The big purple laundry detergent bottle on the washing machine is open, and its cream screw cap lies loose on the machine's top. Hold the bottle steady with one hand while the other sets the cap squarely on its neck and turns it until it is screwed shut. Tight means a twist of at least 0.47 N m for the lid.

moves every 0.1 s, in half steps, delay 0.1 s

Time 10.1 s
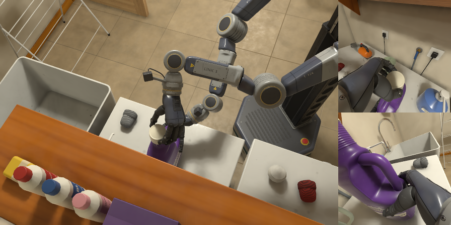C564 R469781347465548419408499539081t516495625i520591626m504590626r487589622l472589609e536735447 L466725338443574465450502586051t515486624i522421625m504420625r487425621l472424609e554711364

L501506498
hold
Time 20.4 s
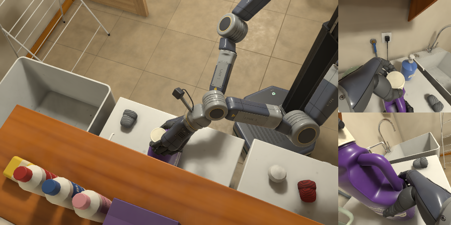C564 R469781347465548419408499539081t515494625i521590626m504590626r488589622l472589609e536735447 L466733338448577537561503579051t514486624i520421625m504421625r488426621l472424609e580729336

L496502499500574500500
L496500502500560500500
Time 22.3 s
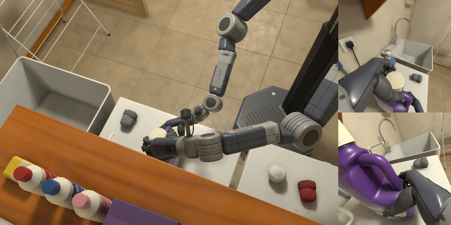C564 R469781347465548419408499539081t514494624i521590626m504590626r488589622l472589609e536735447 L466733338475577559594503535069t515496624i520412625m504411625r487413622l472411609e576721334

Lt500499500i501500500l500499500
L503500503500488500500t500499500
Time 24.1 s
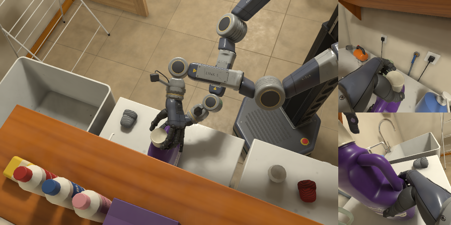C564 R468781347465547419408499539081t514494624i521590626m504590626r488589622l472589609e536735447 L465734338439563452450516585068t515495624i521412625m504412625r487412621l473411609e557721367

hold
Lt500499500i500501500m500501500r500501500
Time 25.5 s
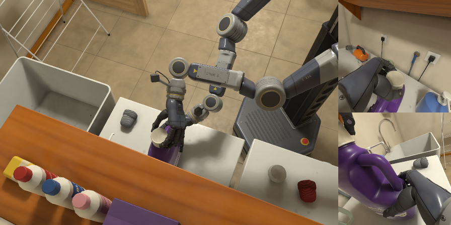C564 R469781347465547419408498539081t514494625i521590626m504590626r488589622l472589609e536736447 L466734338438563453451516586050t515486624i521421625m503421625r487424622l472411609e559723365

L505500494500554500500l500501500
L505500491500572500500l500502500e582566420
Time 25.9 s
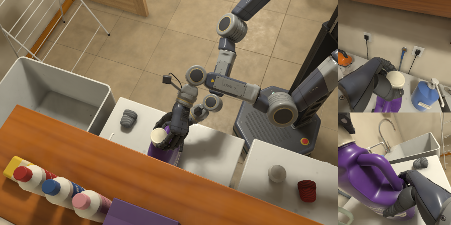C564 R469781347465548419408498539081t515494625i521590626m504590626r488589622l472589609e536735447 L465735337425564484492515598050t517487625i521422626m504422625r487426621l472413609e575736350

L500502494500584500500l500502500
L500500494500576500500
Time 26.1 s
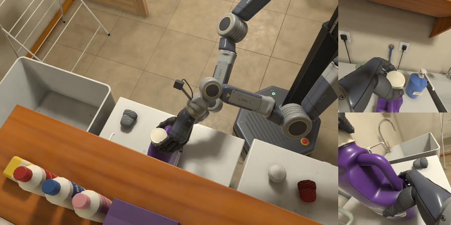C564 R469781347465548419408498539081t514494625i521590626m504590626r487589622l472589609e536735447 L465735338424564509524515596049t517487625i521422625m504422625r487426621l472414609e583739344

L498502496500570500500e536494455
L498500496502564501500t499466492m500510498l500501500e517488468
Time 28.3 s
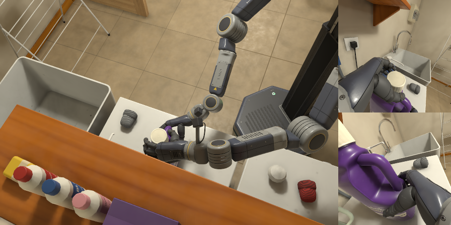C564 R469781347465548419408498539081t515494625i521590626m504590626r487589622l472589609e536736447 L465735338458563565589516542070t516497625i521412626m503412625r487412622l472409609e583730334

L505500504498476499500
L506502505498452499500
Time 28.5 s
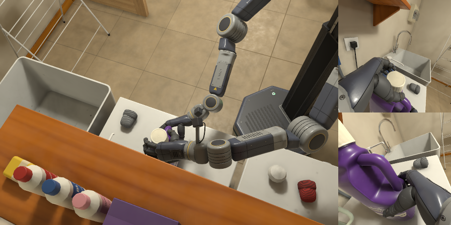C564 R469781347465548419408499539081t515494625i521590626m504590626r487589622l472589609e536736447 L465735337456564564588516545068t515495624i521412626m503412625r487412621l472410609e585732334

L508498509500444500500
L505496510502444501500e510530525
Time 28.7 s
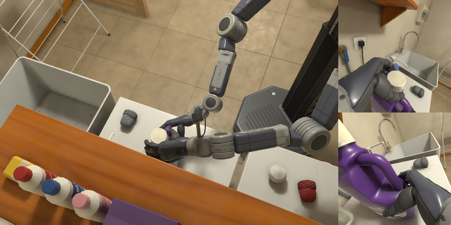C564 R469781347465548419408498539081t515494625i521590626m504590626r487589622l472589609e536736447 L466735337445564553577516561068t515495624i521412626m503412625r487411621l472410609e588736336

L502498510502444501500e494526534
L502498510500442500500e481524547
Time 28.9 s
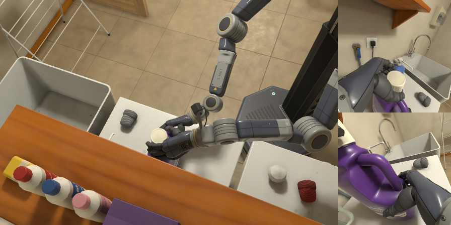C564 R469781347465548419408499539081t515494625i521590626m504590626r487589622l472589609e536736447 L466735338435564541563516576068t515495624i521412626m503412625r487411621l472410609e588739339

L502500507498436499500e464516556
L502500507500428500500
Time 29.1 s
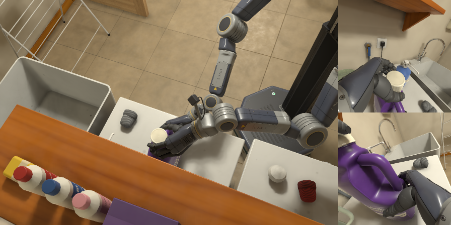C564 R469781347465548419408499539081t515494625i521590626m504590626r487589622l472589609e536736447 L466735338427563526545515588068t515495624i521412626m503412625r487411621l472410609e585741345

L502500510500422500500
L502500510500418500500e418460558
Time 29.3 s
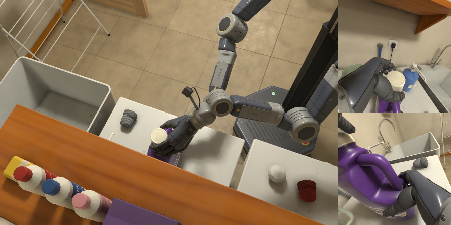C564 R469781347465548419408499539081t515494625i521590626m504590626r487589622l472589609e536736447 L465735338423563506520515597068t515495624i521412626m503412625r487411621l472410609e579741352

L499498510498414499500
L498498509498420499500
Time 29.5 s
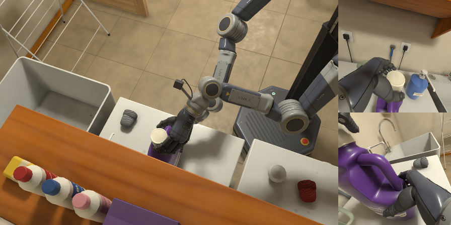C564 R469781347465548419408499539081t515494625i521590626m504590626r487589622l472589609e536735447 L466735337424563482489515598068t515495624i521412626m503412625r487411621l472410609e569735358

L499498510500432500500
L505498507500454500500
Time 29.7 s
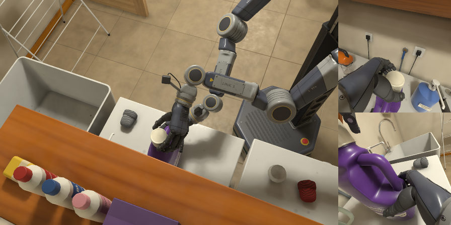C564 R469781347465548419408499539081t515494625i521590626m504590626r487589622l472589609e536735447 L465735337433563461462515591068t515495624i521412626m503412625r487411621l472410609e561727366

hold
Rt501528503 L506498500501496498500
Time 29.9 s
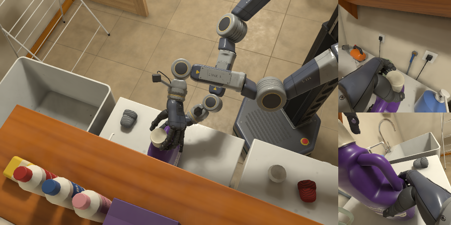C564 R468781347465547419408499539081t515494625i521590626m504590626r487589622l472589609e536735447 L465735338438563452450516585068t515495624i521412626m503412625r487411621l472410609e558723369

hold
Lt500499500m501501500r500501500
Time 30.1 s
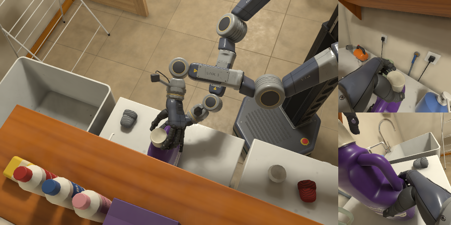C564 R469781347465548419408499539081t514494625i521590626m504590626r487589622l472589609e536736447 L466735337439563452449515585068t515495624i521412626m503412625r487411621l472410609e558723370

Lt500495500i500504500m501505500r500505500l500504500
Lm500505500
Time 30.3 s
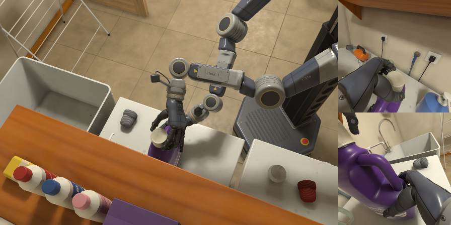C564 R469781347465548419408499539081t514494624i521590626m504590626r487589622l472589609e536736447 L466735337439563452450515585068t515495624i521412626m504412625r487412621l472410609e558723370

Lt499495500m500505500r500505500l500504500
L502498501t499495500i500504500m500505500r500505500l500505500
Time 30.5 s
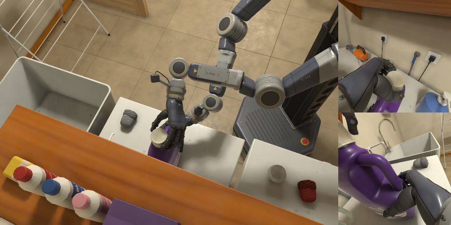C564 R469781347465547419408499539081t514494624i521590626m504590626r487589622l472589609e536736447 L466735337439563453450515585060t516491624i521415626m504416625r487416621l472414609e558723370

Lt500495500i500504500m500505500r500505500l500505500
Lt500496500i500504500m500505500r500505500l500505500
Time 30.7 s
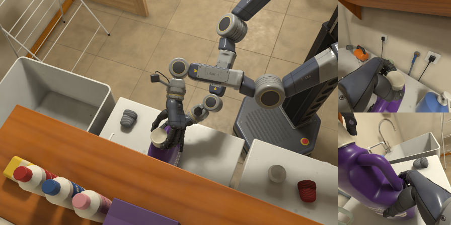C564 R469781347465547419408499539081t514494624i521590626m504590626r487589622l472589609e536736447 L466735337439563453450515585056t515489624i521417626m504419625r487419622l472417609e558723370

Lt500501500i500505500m500500499r500505500l500505500
Li500505500r500505500l500505500
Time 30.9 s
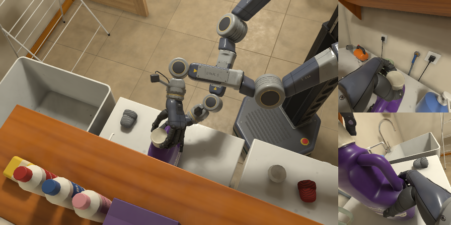C564 R469781347465547419408499539081t514494624i521590626m504590626r487589622l472589609e536736447 L466735337439563453450515585054t515488624i521419626m504420626r487422622l472420609e558723370

Lt500499500i500501500m500501500l500503500
Lt501484499i500506499m500505500
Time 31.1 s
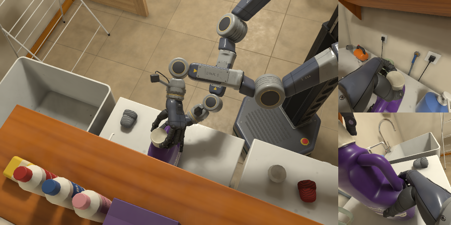C564 R469781347465547419408499539081t514494625i521590626m504590626r487589622l472589609e536735447 L466735337439563452450515585055t515490624i521421626m504419625r487425622l472424609e558723370

Lt502472495i499512498m500508499r500503500
Lt503465492i499517497m500510498r501504499
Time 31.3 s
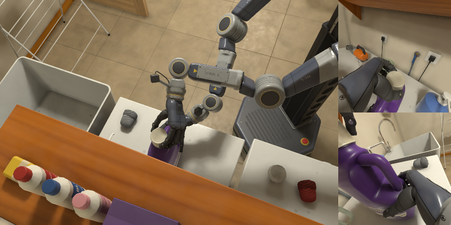C564 R469781347465548419408499539081t514494624i521590626m504590626r487589622l472589609e536735447 L466735337439563453450515585052t515487625i521421626m504420625r487425622l472424609e558723370

L503498500500512500500t502467492r501505499
R500498503 L504498498500530500500t502466491i500519496m500512497l500502500
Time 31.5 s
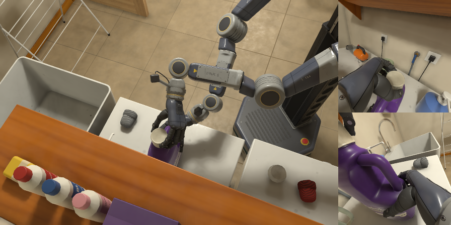C564 R469781347465547419408499539081t514494624i521590626m504590626r487589622l472589609e536735447 L466735337439564453451515586050t516486624i521421626m504420625r487425622l472424609e559724368

L505500494500550500500
L505500494500568500500e576568431
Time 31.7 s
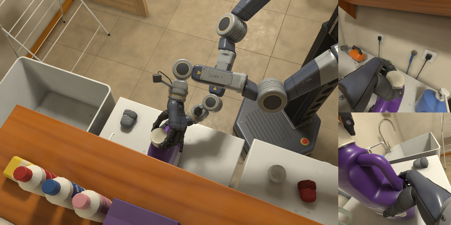C564 R468781347465547419408499539081t514494625i521590626m504590626r487589622l472589609e536735447 L465735338433564462463515592050t516486624i521422625m504421625r487425622l472425609e565731363

L504500493500578500500e584562430
L502500491500580500500e582548439
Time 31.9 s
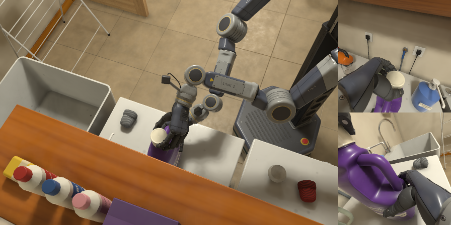C564 R469781347465548419408499539081t514494625i521590626m504590626r487589622l472589609e536736447 L465735338425564482489515598049t517486624i521422625m503421625r488425621l472426609e574738355

L501500493499578502500e571528445
L500500494499574502500t499466491m501511498
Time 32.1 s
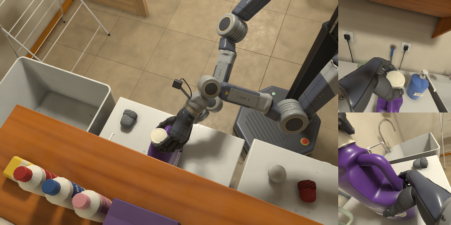C564 R469781347465548419408498539081t514494625i521590626m504590626r487589622l472589609e536735447 L465735338423564504518515597049t517486624i521422625m503421625r488426621l472426609e582741349

L500500494500570500500
L498500496502566501500e519490463
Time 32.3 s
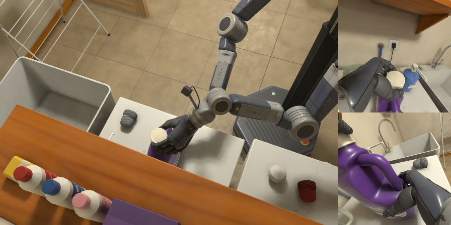C564 R469781347465548419408499539081t514494625i521590626m504590626r487589622l472589609e536735447 L465735338427564524543516589049t517486624i521422625m504421625r488426621l472426609e586741344

Rt503528503m499490499 L497500495502562501500e499486480
L497498497500560500500e483478486
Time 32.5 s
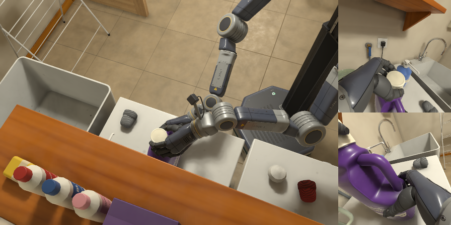C564 R469781347464548420408498540082t515494625i521590626m504590626r487589622l472589609e536735447 L465735338435564541563515576049t518486625i521422625m504422625r488427621l472426609e587740342

L496498499500558500500t495465491
L498496499502550501500
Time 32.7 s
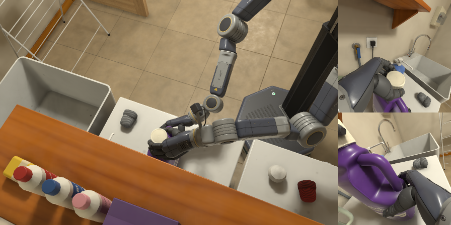C564 R469781347464548420408498540082t514494625i521590626m503590626r487589622l472589609e536735447 L465736338445564553577515561047t520485624i521424625m504423625r487426621l472426609e585737340

L503494497502538501500t493467491i500515497r501504500
L503494500502524501500
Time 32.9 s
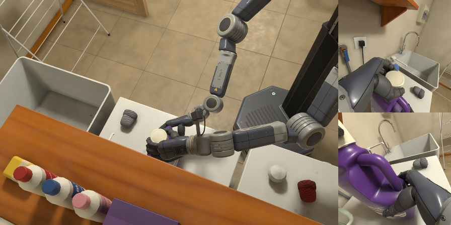C564 R469781347464548420408498540082t515493625i520590626m503590626r487589622l472589609e536735446 L465736338453564561586516549046t521485625i521424625m504423625r487426621l472426609e583734338

Lt491467490
hold
